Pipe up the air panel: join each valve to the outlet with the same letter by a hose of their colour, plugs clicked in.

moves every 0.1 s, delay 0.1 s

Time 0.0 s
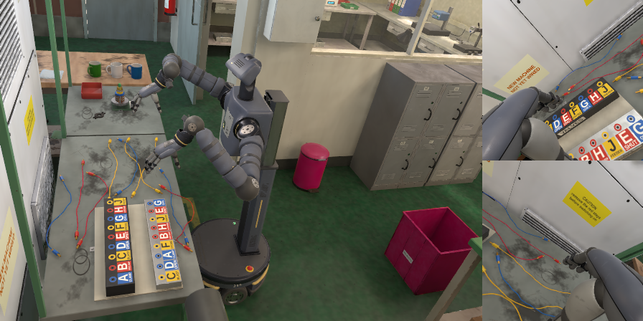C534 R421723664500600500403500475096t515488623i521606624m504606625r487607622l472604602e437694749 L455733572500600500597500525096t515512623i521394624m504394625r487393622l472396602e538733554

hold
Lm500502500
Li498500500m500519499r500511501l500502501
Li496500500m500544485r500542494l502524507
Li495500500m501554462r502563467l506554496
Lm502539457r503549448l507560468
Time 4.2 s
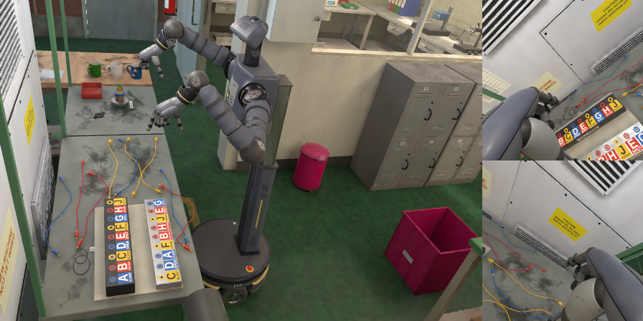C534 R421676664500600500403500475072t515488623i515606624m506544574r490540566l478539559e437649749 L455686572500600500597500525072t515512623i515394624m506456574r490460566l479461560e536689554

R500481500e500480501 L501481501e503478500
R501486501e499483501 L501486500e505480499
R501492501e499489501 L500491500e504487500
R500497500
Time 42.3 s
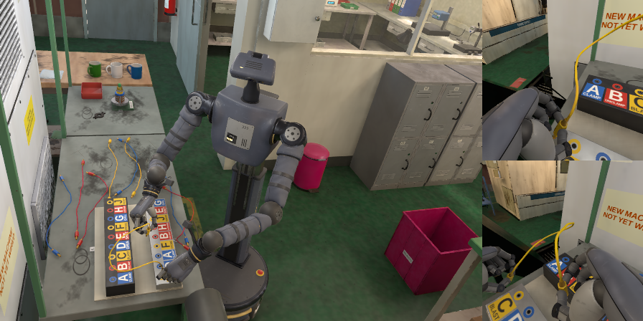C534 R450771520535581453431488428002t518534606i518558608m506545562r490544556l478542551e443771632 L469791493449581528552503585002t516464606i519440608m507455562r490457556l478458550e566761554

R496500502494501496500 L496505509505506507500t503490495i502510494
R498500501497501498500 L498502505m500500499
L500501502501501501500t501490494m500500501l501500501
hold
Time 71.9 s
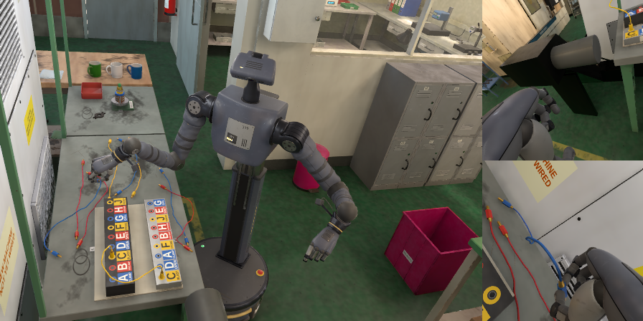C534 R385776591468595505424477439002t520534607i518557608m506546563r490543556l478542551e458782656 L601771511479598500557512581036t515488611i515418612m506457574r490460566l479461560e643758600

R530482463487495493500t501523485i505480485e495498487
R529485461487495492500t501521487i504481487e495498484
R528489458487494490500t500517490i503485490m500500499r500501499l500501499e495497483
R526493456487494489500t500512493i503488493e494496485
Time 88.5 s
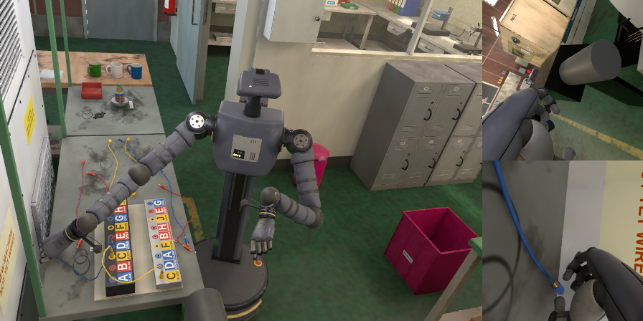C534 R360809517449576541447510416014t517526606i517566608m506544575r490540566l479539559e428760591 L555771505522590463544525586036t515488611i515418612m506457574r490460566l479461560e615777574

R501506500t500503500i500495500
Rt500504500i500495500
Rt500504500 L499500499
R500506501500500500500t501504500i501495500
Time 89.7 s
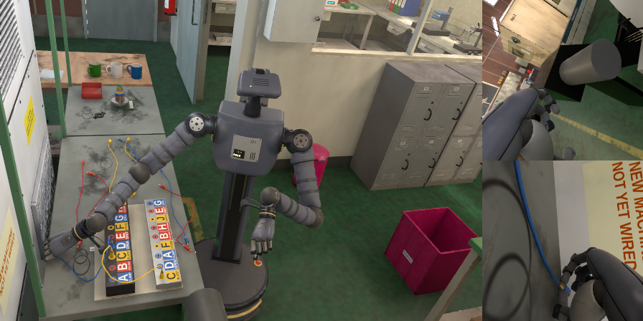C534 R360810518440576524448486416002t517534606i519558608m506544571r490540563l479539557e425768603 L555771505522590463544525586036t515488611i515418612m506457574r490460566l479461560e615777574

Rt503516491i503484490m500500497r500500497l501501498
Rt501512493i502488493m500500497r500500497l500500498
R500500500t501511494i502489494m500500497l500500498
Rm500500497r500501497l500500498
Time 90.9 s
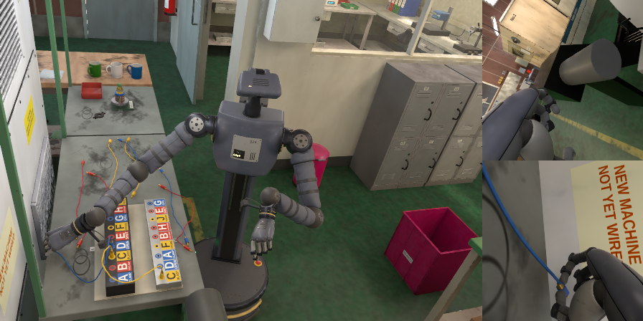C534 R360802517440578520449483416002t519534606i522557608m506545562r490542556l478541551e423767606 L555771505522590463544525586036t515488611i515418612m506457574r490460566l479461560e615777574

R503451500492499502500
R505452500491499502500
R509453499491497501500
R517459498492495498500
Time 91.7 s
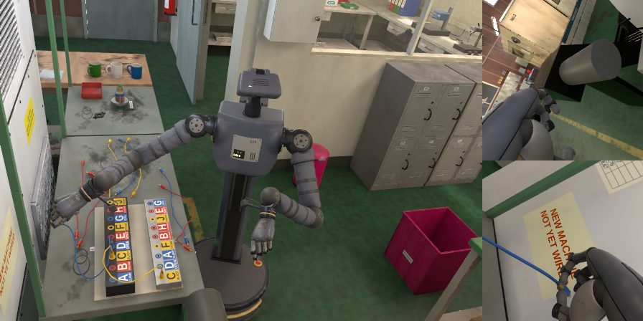C534 R375767516449586491459467415002t518534606i522557608m506545562r490543556l478542551e414762616 L555771505522590463544525586036t515488611i515418612m506457574r490460566l479461560e615777574

R535505495498488486500t503518489i501483488e499501506
R532509495499489487500
R524511497501492489500
R515510498501495492500i503484489
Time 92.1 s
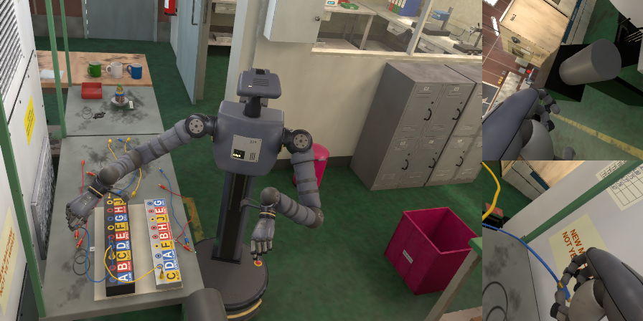C534 R391770514469594483468473409002t520534607i519557607m506545562r490543556l478542551e414763618 L555771505522590463544525586036t515488611i515418612m506457574r490460566l479461560e615777573

Rt500514492i502488493m500501499l500500499
R502501500t500511494i502490495
R500499500t500514492i502487492
Rt500516490i500485490m500499501l501500500
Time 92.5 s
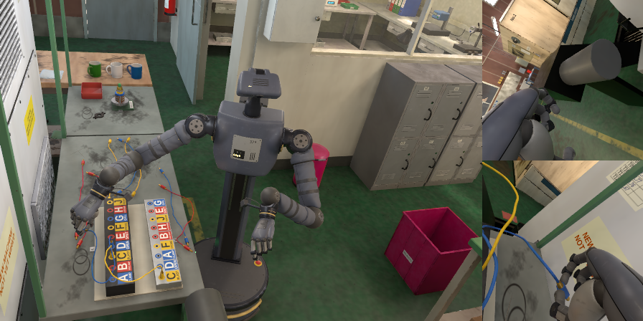C534 R393772514475595483469476408002t520534607i521557608m506546562r490543555l478542550e415763618 L555771505522590463544525586036t515488611i515418612m506457574r490460566l479461560e615777573

Rt501520488i503483488
R500500500t501522486i504481487 B491500500
Rt501524483i504479484l500500501 B477500500
B464500500
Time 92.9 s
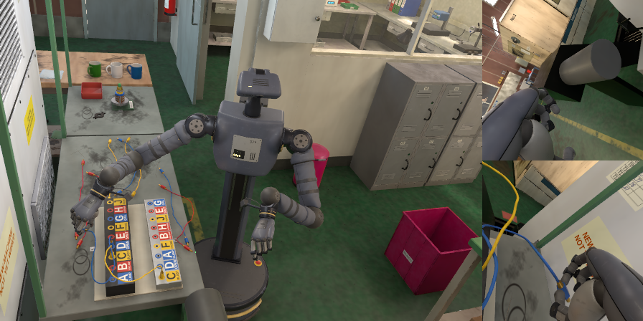C534 R393773514475595484469476408002t520534607i519557607m506545563r490543555l478542550e415763619 L555771506522591463544524586036t515488611i515418612m506457574r490460566l479461560e615777575

B461500500
Rt500521486i504482487 B468500500
Rt500517490i503485491m500501498r500501499l500500499 B483500500
Rt499512493i502489494
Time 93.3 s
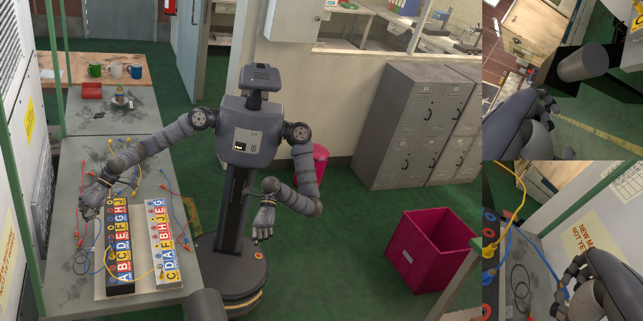C534 R395771532474595483469475408002t520534607i519557607m506545563r490543556l478542551e416763634 L557770523522590462544525586036t515488611i515418612m506457574r490460566l479461560e617777590

Rt499511493i502490494m500500499r500500499
Rm500500501r500499500l501500500
hold
hold
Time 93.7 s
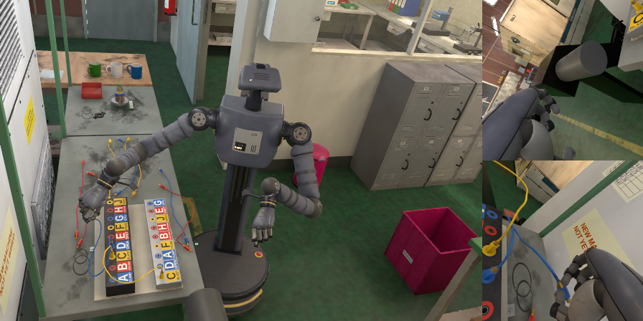C534 R395773530475595484469476408002t520534607i518557608m506545561r490544555l478542550e416763635 L557771522522591464544524587036t515488611i515418612m506457574r490460566l479461560e617777591

hold
hold
hold
hold
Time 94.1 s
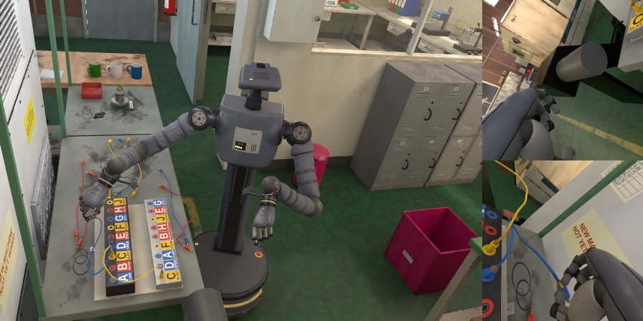C534 R395773531475595483469476408003t520533607i519557608m506546562r490543555l478542550e416763635 L557771522522590463544525586036t515488611i515418612m506457574r490460566l479461560e617777591

hold
hold
hold
R511494497498497496500
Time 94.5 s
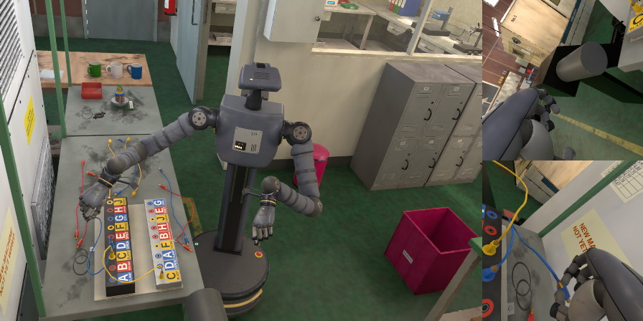C534 R395772531475595483469476408003t520533607i519557608m506546562r490543555l478542550e416763635 L557771523522590463544525586036t515488611i515418612m506457574r490460566l479461560e617777591

R523488495495494492500
R532483494493492489500
R537482493493491486500
R538483491493490485500t498511493r500500501l500500501
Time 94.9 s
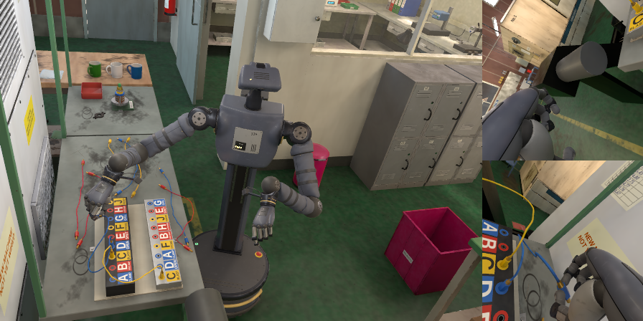C534 R404768529486596476474473407003t520533607i519557608m506546562r490543555l478542550e417764635 L557771523522590463544525586036t515488611i515418612m506457574r490460566l479461560e617777591

R538487490494490485500
R537492489495490485500
R537497488497489484500
R537502487499489484500
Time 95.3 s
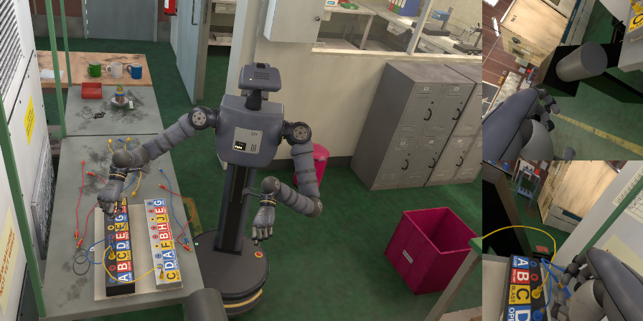C534 R422762526513594469481471406003t518534607i519557608m506546562r490543556l478542551e420767631 L557771523522590463544525586036t515488611i515418612m506457574r490460566l479461560e617777591

R537507486500489485500
R537510485500490485500
R537512484501490484500
R537513482502489484500
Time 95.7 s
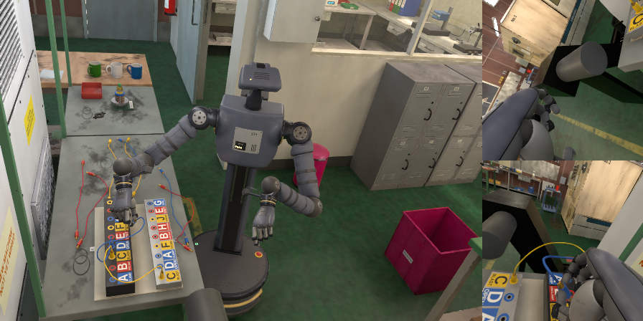C534 R440765520539588473490475404003t518534606i519558608m506546562r490543556l478542551e426770624 L557771523522590463544525586036t515488611i515418612m506457574r490460566l479461560e617777591

R536516480503489485500
R534522480505490486500
R531528481507492487500
R524537485508494490500
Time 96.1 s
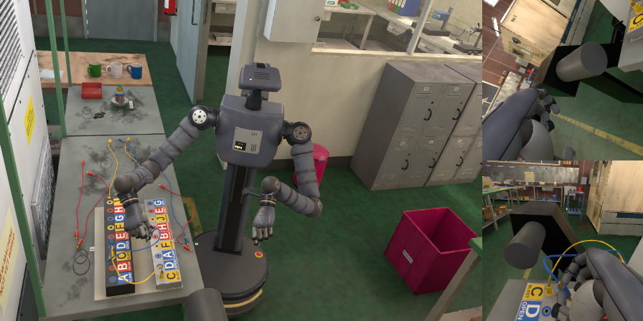C534 R459773512564576489503484401003t518534606i519558608m506546562r490543556l478542551e438773612 L557771523522590463544525586036t515488611i515418612m506457574r490460566l479461560e617777591

R516542489509496493500
R509537493508497496500t500512493i502488492
R505527497506499498500t501514492i503485491
R502514499i501486491
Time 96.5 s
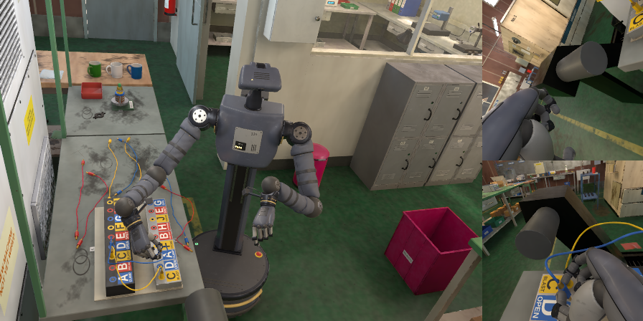C534 R465788509571571502508495400002t518534606i521557608m506546562r490543556l478542551e442773608 L557771522522590463544525586036t515488611i515418612m506457574r490460566l479461560e617777591

R500504500t502510495i499490494
R500500500500500501500
hold
hold
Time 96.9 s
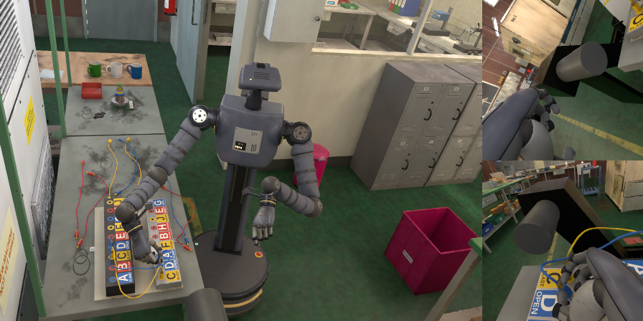C534 R466792509571571504508498400001t517535606i522557608m506546562r490543556l478542551e443773607 L557771523522590463544525586036t515488611i515418612m506457574r490460566l479461560e617777591

hold
hold
R502502501503500500500
R505505501507499500500
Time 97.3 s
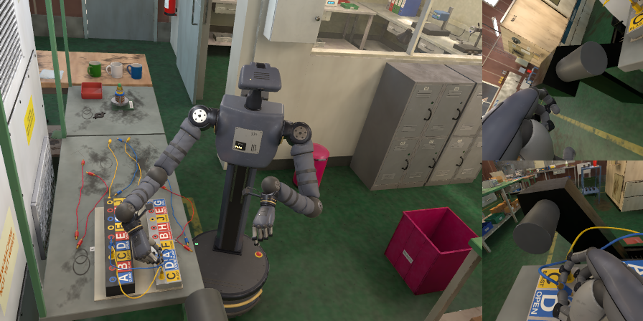C534 R466792509570571504508498400001t517535606i523557608m506546562r490543556l478542551e443773607 L557771523522590463544525586036t515488611i515418612m506457574r490460566l479461560e617777591

R507507500508499500500t503509495i498489493
R507507500508500501500
R504507500505500501500
R502507500t502511495i494491495
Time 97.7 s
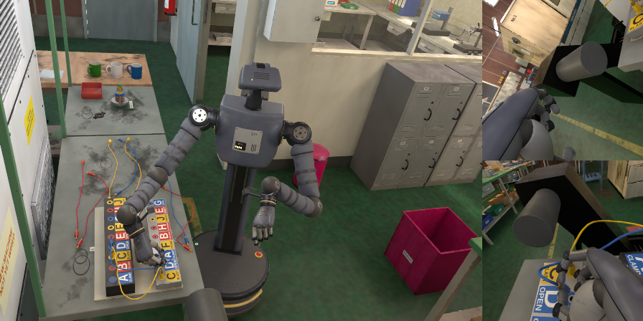C534 R468795509570571512508509401000t517535605i527555607m506546562r490543556l478542551e444771605 L557771522522590463544525586036t515488611i515418612m506457574r490460566l479461560e617777591

R500507501
R500505501
R499507501t503514493i499486491
R498509500t503516491i500483489
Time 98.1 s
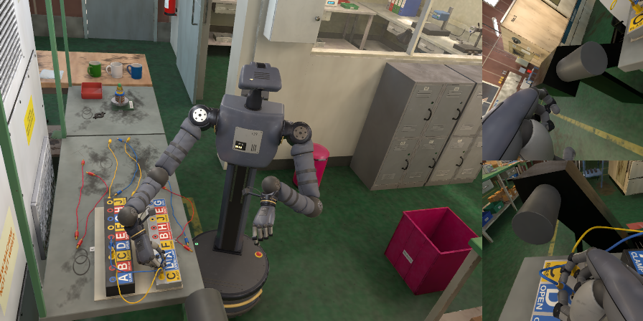C534 R469796509570571513509510401001t516535605i522557608m506546562r490543556l478542551e445771604 L557771523522590463544525586036t515488611i515418612m506457574r490460566l479461560e617777591

R497506499t503518489i502481487
R494503501t504520488i505479485
R492503501t504523486i505477483
R491503501t504524485i505476482
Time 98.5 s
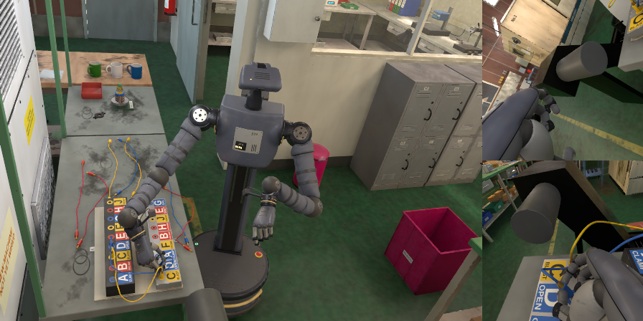C534 R469797509570571513509510401001t517535605i519557608m506546562r490543556l478542551e445771604 L557771523522590463544525586036t515488611i515418612m506457574r490460566l479461560e617777591

R491504501
R491504501
R492506501
R493508502
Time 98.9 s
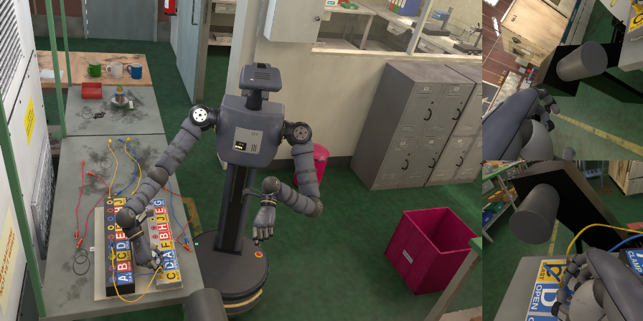C534 R467797508570570513509510401001t519536606i519558609m506546562r490543556l478542551e445770603 L557771523522590463544525586036t515488611i515418612m506457574r490460566l479461560e617777591

R495508502
R495508503502500500500
hold
hold
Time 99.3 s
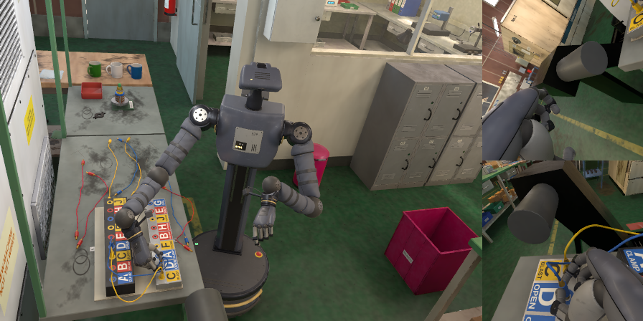C534 R467798508570570513509510401001t521536606i519558609m506546562r490543556l478542551e445770603 L557771523522590463544525586036t515488611i515418612m506457574r490460566l479461560e617777591

hold
hold
R497504502t500523484i506475479
hold
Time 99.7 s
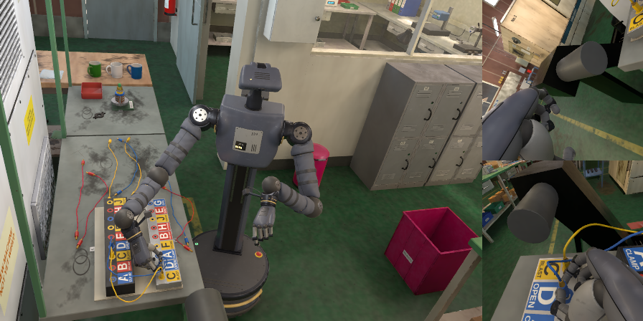C534 R466798508570570513509510401001t520536606i519558610m506546562r490543556l478542551e445770603 L557771523522590463544525586036t515488611i515418612m506457574r490460566l479461560e617777591

hold
R495504503
R494505505501500502500
R494508505501500508500
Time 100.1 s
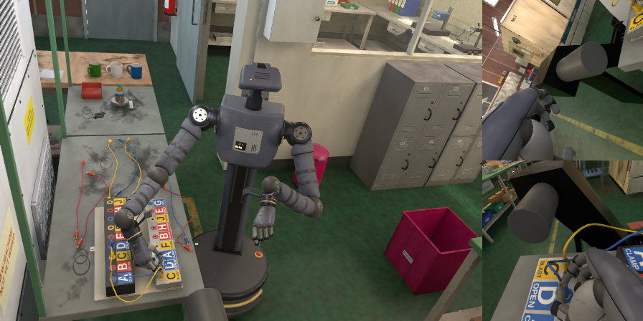C534 R466798509570570513509510401001t520536606i518558610m506546562r490543556l478542551e445770603 L557771523522590463544525586036t515488611i515418612m506457574r490460566l479461560e617777591

R495510505501500513500
R495510504502500510500
Rt499522485i506474479
hold
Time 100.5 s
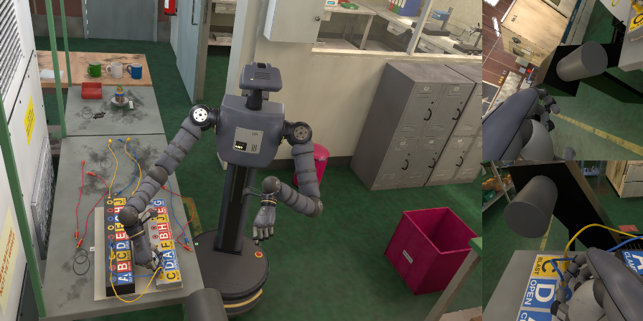C534 R466799509561578513508510401001t520536606i518559610m506546562r490543556l478542551e444770604 L557771523521590463544525586036t515488611i515418612m506457574r490460566l479461560e617777591

hold
R495504504501500501500t499512493i503485491
R495500504t499500500i500499500
R495500504t500498500i500501500
R496500503500500501500t501497500i500502500
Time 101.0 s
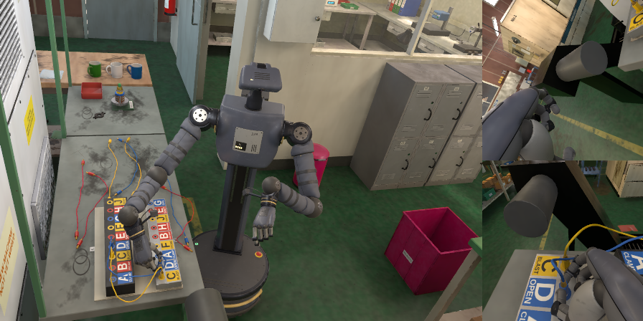C534 R465799509560579513508511401003t520535606i518561610m506546562r490543556l478542551e443771605 L557771522522590463544525586036t515488611i515418612m506457574r490460566l479461560e617777591

R499497501498500506500t501496501i500503499
R500495500497500513500t500497500
R502494500496499516500t500499500i500502499 L501500500
R502494499496499516500t499500499m500499504r500499502l500499501
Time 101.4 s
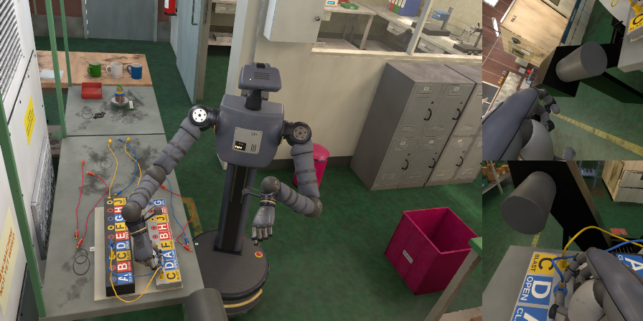C534 R464798509550586510507508401008t520532606i518563609m506546562r490543556l478542551e442771606 L556771522522590463544525586036t515488611i515418612m506457574r490460566l479461560e617777591

R501494499496499516500t498500500i500500499m500498507r500500504l501498505
R501494499496499516500i500499499m500498507r500499504l501499503
R501494500496499515500m500499507r500497504l501499505
R501495500497499514500m500500505r500497504l500499504
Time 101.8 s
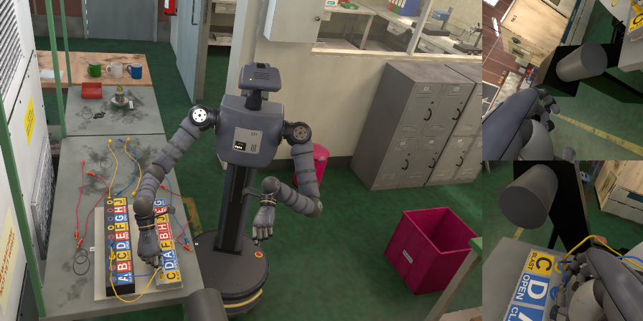C534 R464796509528596504508502400007t518532606i518564608m506543569r490542560l478540555e440771607 L557771523522590463544525586036t515488611i515418612m506457574r490460566l479461560e617777591

R500497500498500509500r500499505l500499504
Rt499499500m500500502
R500500500
L499500500
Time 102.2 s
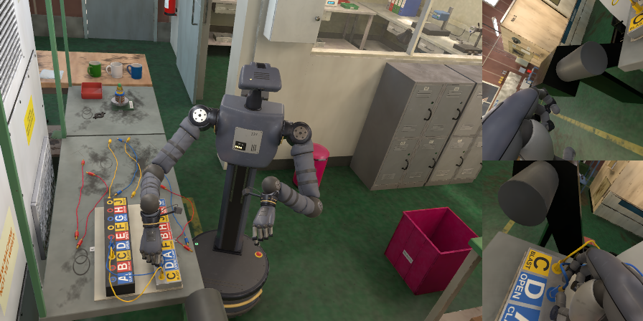C534 R464795509517598501508500400007t518531606i518564608m506543574r490540566l478539559e440770607 L557771523522590463544525586036t515488611i515418612m506457574r490460566l479461560e617777591

Rt500504501i501495500
Ri501494500
Rt500504500i500494499
Ri500494500
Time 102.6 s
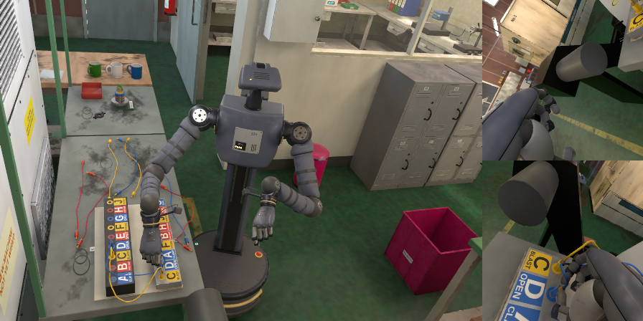C534 R464795509518598501508500400002t518534607i519559608m506543574r490540566l478539559e440770607 L557771522522590463544525586036t515488611i515418612m506457574r490460566l479461560e617777591

Ri501495500
Rt500502500i501495500
Rt500502498i501496497
Rt502513493i503486491m500500498r500500498l501500498
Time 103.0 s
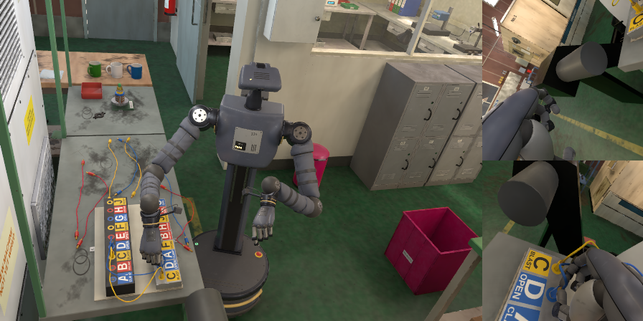C534 R464795508518598501508500400000t518535607i519554609m507543574r490540566l478539559e440770607 L557771522522590463544525586036t515488611i515418612m506457574r490460566l479461560e617777591

Rt503522486i505479484m500500497r500500497
Rt504524483i506477481m500500497l501501497
Rt504525483m500500497r500500497
Rt504525482m500500497r500500497l500500498
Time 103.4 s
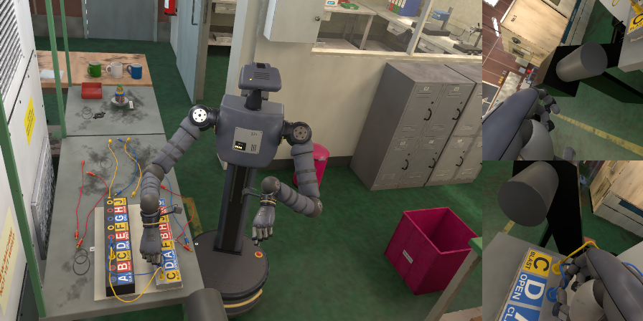C534 R464795508518598501508500400000t518535607i519554609m507543571r490540563l479540556e440770607 L557771522522590463544525586036t515488611i515418612m506457574r490460566l479461560e617777591

Ri506476480m500500497r500500497l500500498
R500502501m500500497r500500497l500500498
R500504501
R499508501501500500500m500500497r500501498l500501498
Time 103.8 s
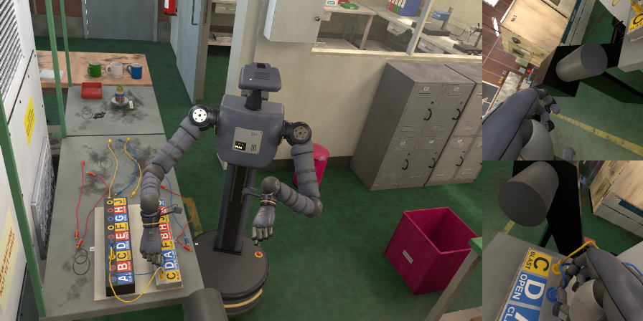C534 R464795509518598501508499400000t518536607i519554609m507543567r490540559l479540554e440770607 L557771523522590463544525586036t515488611i515418612m506457574r490460566l479461560e617777591

R499513501502500500500
R499518501503500500500
R499521501504500501500m500501498r499501498l500501498
R498521501
